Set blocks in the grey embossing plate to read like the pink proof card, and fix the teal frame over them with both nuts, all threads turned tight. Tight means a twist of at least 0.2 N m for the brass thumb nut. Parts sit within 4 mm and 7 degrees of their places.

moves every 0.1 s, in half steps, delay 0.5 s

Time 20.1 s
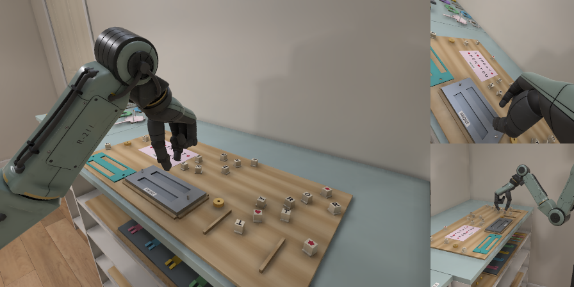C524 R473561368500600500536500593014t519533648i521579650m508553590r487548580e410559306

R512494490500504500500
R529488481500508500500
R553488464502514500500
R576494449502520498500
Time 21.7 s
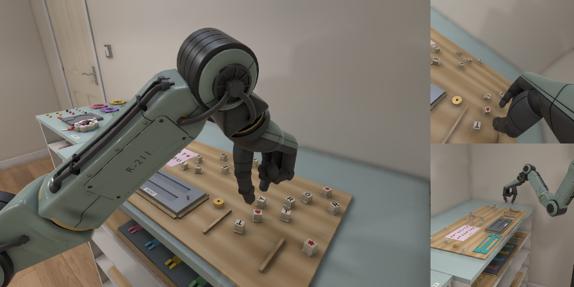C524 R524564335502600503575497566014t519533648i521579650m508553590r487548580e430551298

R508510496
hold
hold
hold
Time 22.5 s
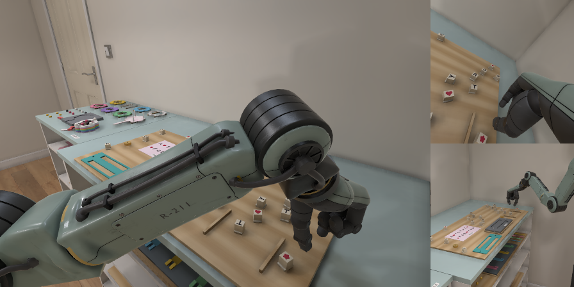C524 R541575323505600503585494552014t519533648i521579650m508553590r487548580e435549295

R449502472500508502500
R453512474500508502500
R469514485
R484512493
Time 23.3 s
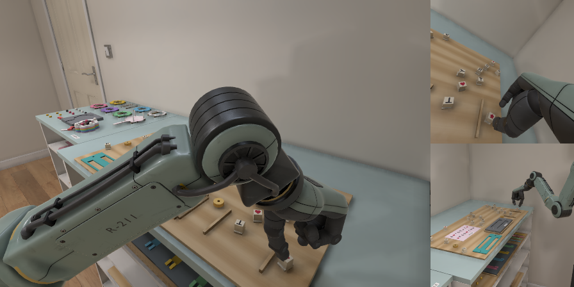C524 R528574316505600503588494547014t519533648i521579650m508553590r487548580e423555292

hold
hold
R502512504498498502500
R502522508
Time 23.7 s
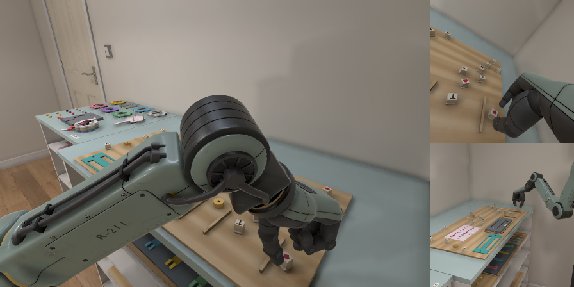C524 R528575316505600503589494546014t519533648i521579650m508553590r487548580e422556292

R502524508500498500500
R502520506
R500514502
R500508500t500502500i499500500
Rt500505500i500497500
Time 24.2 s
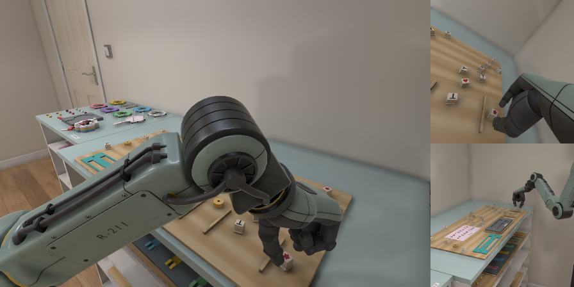C524 R528577317504600502588495547014t519533648i521579650m508553590r487548580e422556293

hold
Rt500504500i500496500
Rt500504500i500496500
Ri500496500
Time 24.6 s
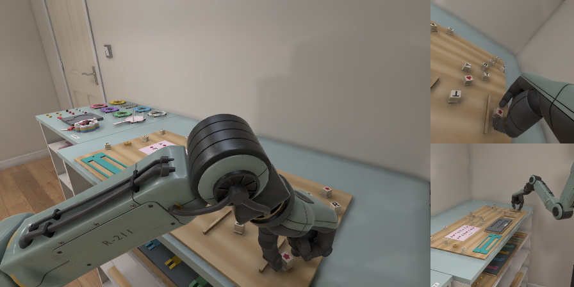C524 R528581318505600502588495547014t519533648i521579650m508553590r487548580e421556293

Rt500504500i500496500
Rt500504500i500496500
Rt500501500i500499500
Rt500502499i500498499m500500497r500500498
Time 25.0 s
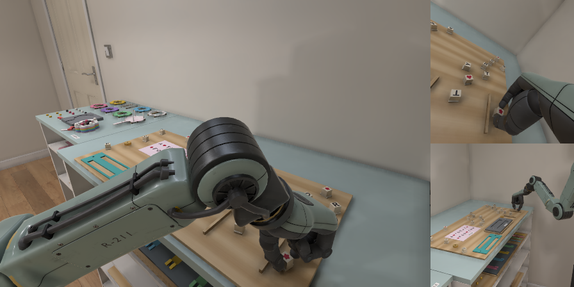C524 R528581318505600503588495547007t519538648i521576650m508552590r487548580e421556293

R500500500t501504499i501495499m500500496r500500497
R500490500r500500496
R500478500m500500497
R498464502t500504499r500501498
R492456510500498500500i500497499m500500498r500501498
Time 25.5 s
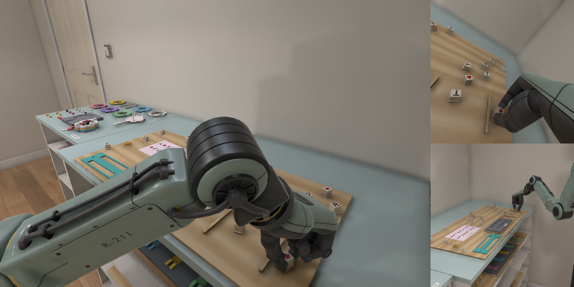C524 R528581318505600503588495547003t519540649i521573650m508552590r487548580e421556293

R477462525498496502500
R460472542498494504500
R441484564498490504500
R427496577496488506500
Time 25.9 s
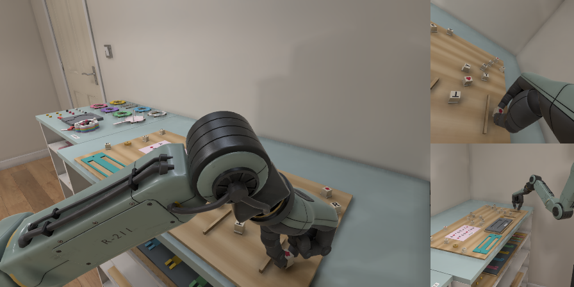C524 R528578318505600503588495547003t520540649i521572650m508553585r487548576e422556293

R421500583496486506500
R421500585498486506500
R423500585498486506500
R421502585496486506500
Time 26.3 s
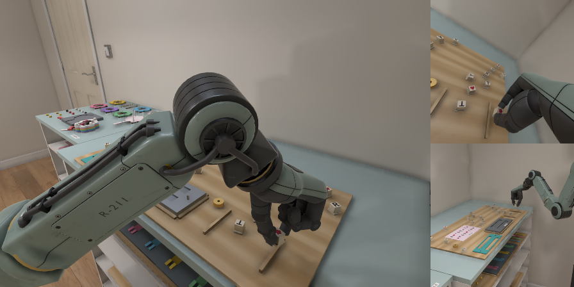C524 R523571323504600502587496550003t519541649i521572650m508553584r487549574e422556295

R421500585496488506500
R423500585498488506500
R431504575498488506500
R444508560498490506500
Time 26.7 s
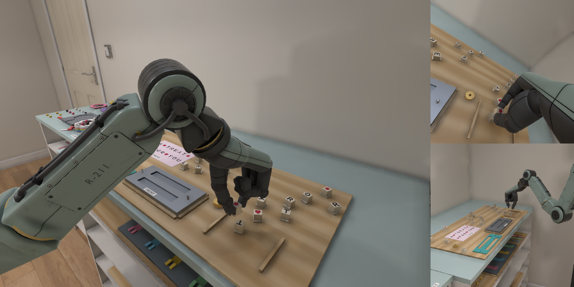C524 R504570343500600499581501559003t519541649i521572650m508553584r487549574e412559301

R462518541498492504500
R479528521
R492526510
R498516502
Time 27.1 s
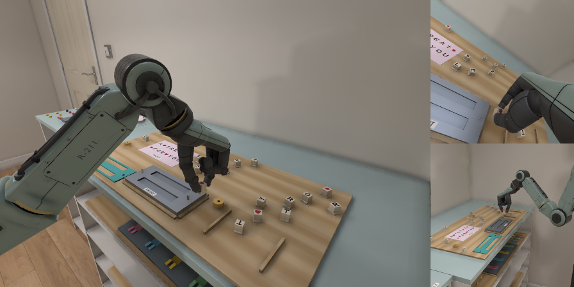C524 R486570362497600495575506566003t519541649i521572650m508553584r487549574e407560306

R500508500
hold
hold
hold
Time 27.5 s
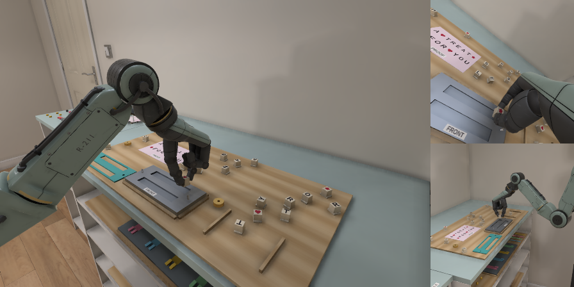C524 R479575370495600493571508569003t519541649i521572650m508553584r487549574e404560306

R502504496
R504506492502502502500
R504506496
R506504502500502500500
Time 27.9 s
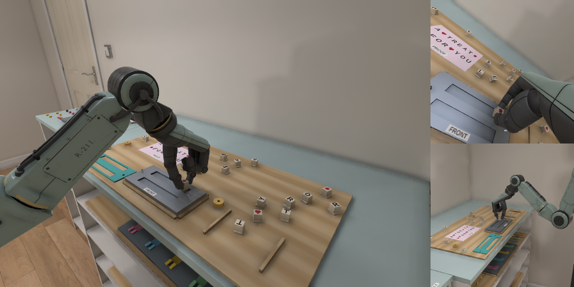C524 R479576370495600493571508569003t519541649i521572650m508553584r487549574e403560306

R504502500504500496500
R500502496508500492500
R498504494508500490500
R498502494506500492500
hold
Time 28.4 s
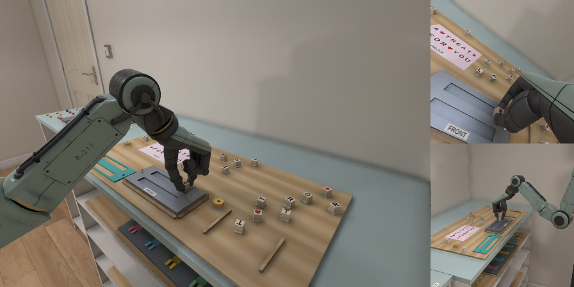C524 R480578369494600494572508569003t519541649i521572650m508553584r487549574e404560305

R500502500502500500500
hold
hold
Rt501503499
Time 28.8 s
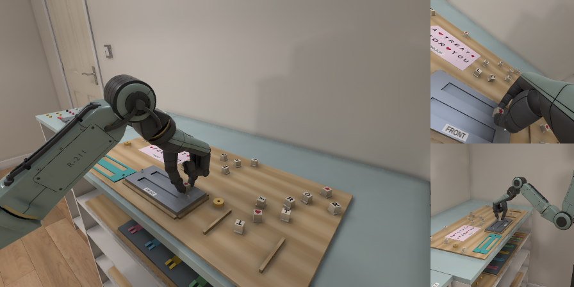C524 R480578369499600499572501569003t519540649i521572650m508553584r487549574e399562302

Rt500501500i500499500
Rt500499500i500501500
hold
Rt500499500i500501500
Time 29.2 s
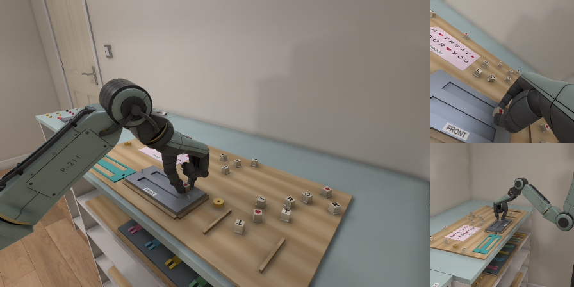C524 R480578369500600501572500569003t519540649i521572650m508553584r487549574e399562301

Rt500499500i500502500
Rt500497500i499504500
Rt500496500i499505500
Rm500500502r500500502
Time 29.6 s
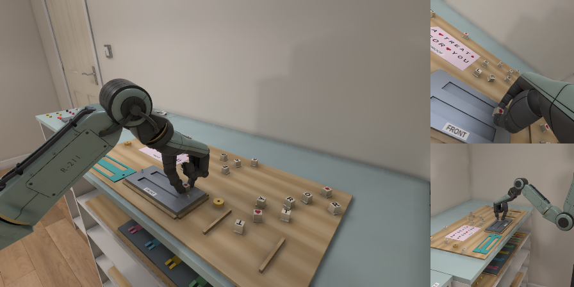C524 R480578368500600501572500569004t519539649i521572650m508553584r487549574e399562301

Ri500502500m500500503r500499504
R500498500r500499504
R500488500t501498500i500502500m500500503r500500503
R504478498
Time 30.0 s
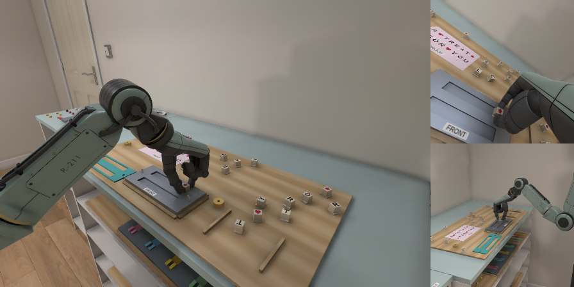C524 R480578368500600501572500569008t519537649i521575650m508553584r487549574e399562301

R514472493500498500500m500500502r500500501
R531470487500496500500
R559480476500492498500m500500501
R583494465502488498500
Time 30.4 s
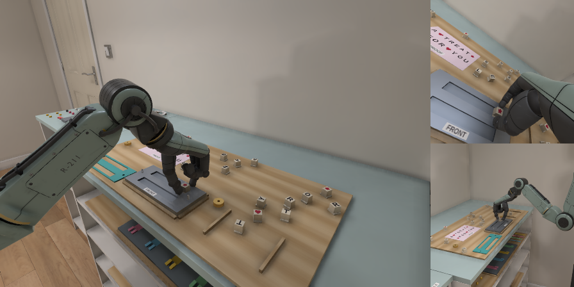C524 R480578368500600500572500569011t519535649i521578650m508553587r487548578e399562302

R600500458502486498500
R608500454502486498500
R610498454502486498500
R610498452502486496500
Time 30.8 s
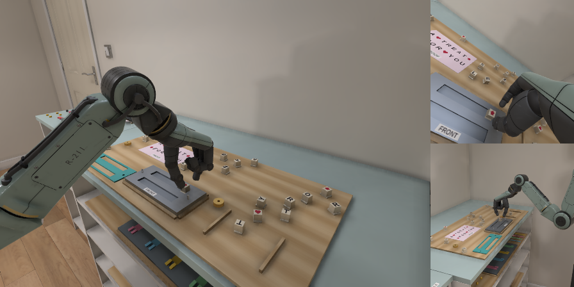C524 R485572366500600501571499571014t520533649i521580650m508552589r487548579e406560304

R606500454502486496500
R602502456502486496500
R583510463502488498500
R561516474502492498500
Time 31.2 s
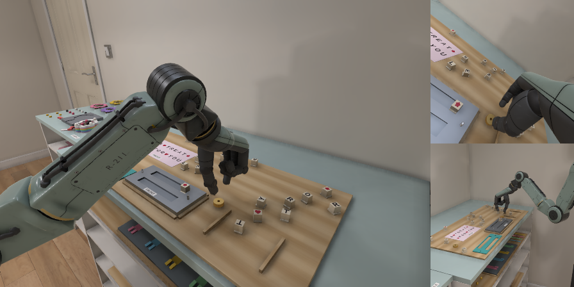C524 R507572357501600502563498578014t520533649i521580650m508552589r487548579e423555304

R533518487
R510514496
R500508500500500498500
hold
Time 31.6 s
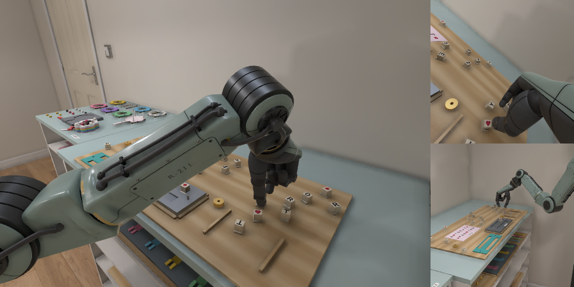C524 R530572347502600504553495584014t520533649i521580650m508552589r487548579e440545301

hold
hold
R500510506
R498520510
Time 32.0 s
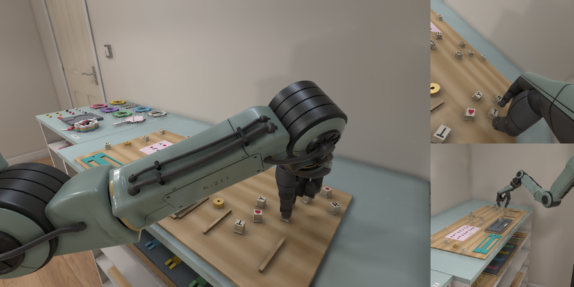C524 R537576344502600505551494586014t520533649i521580650m508552589r487548579e443543300

R498522508
R498518504
R498512502500500498500
R498508502t500502500i500497500
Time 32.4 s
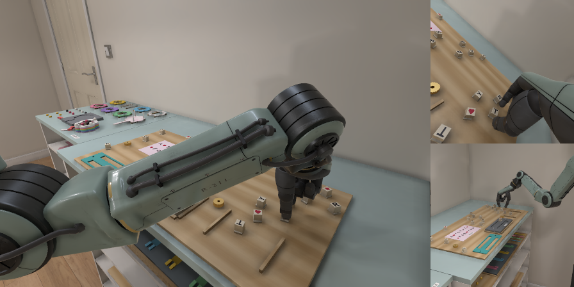C524 R537576344503600505551494586014t520533649i521580650m508552589r487548579e442544300

R500504500t499506500i500494500
Ri500494500
Rt500505500i501493500
Rt500505500i501494500
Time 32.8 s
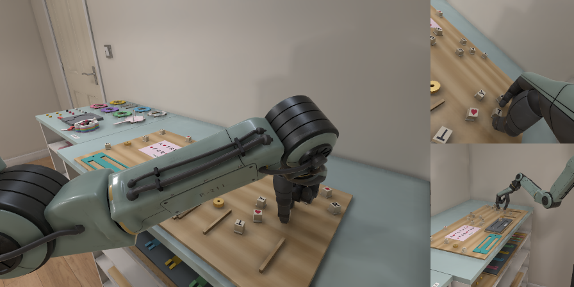C524 R537580346503600505551494586014t520533649i521580650m508552589r487548579e441545300

Rt500505500i501493500
Rt500502499i500497499
Rt501503498i501496498m500500498r500500498
R500498500m500500496r500500497
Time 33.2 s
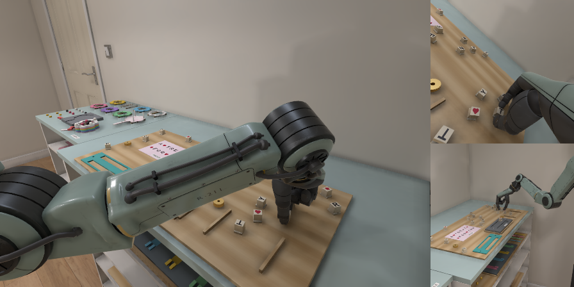C524 R537581346503600505551494586006t519538649i521574651m508552589r487548579e441545300

R500488500r500500497
R498476500i500497499m500500497r500501497
R494462504
R484454507498502502500
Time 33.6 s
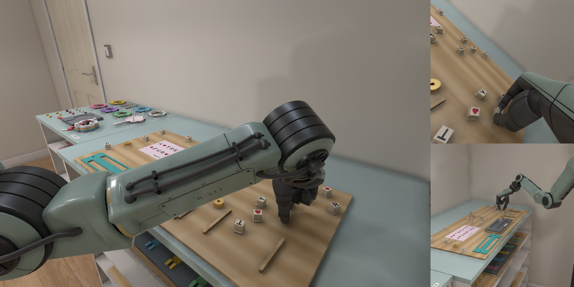C524 R537581346503600505551494586003t519539649i521571651m508553589r487548579e441545300

R459460518496506502500
R433476529496508502500
R410488541496510504500
R394496550494512506500
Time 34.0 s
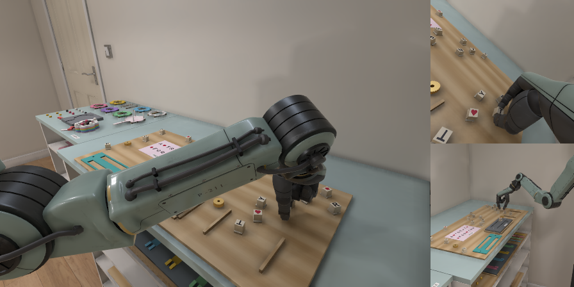C524 R536577346503600505551494586003t520539648i522571650m508553585r487549575e441544301

R386502552494514506500
R386502550494514506500
R386500550494514506500
R388500550494514506500
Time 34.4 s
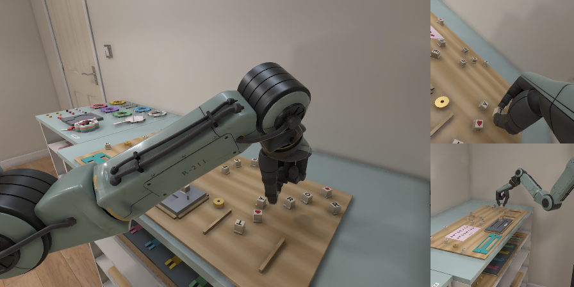C524 R525570351503600503555496583003t520539648i521571650m508553585r487549575e433550303

R396504548494512506500
R410508541496510506500
R437518528498506506500
R465526517498504504500
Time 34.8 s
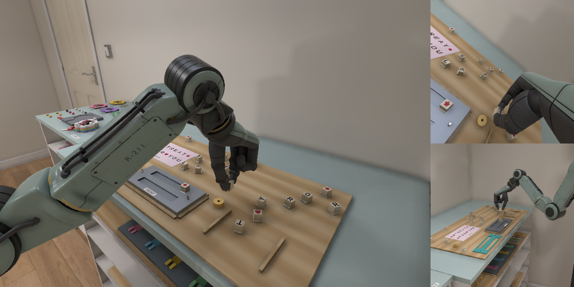C524 R500570362500600498564502577003t520539648i521571650m508553585r487549575e416557307

R486526507
R496520502
R500510500
hold
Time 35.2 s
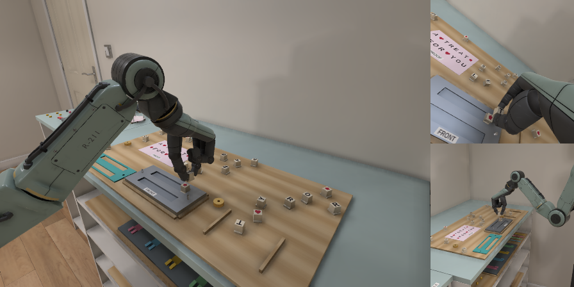C524 R478571371496600494571507571003t520539648i521571650m508553585r487549575e405560307

hold
R502506496
R504510496498500500500
R506508498
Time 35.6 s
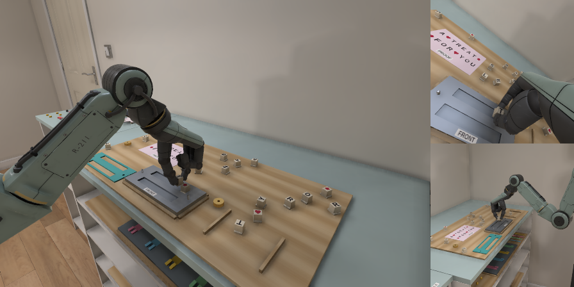C524 R475576373495600493571508569003t520539648i521571650m508553585r487549575e402561306

R506504502
R502502500504500496500
R500502496508500492500
R498502492508500492500
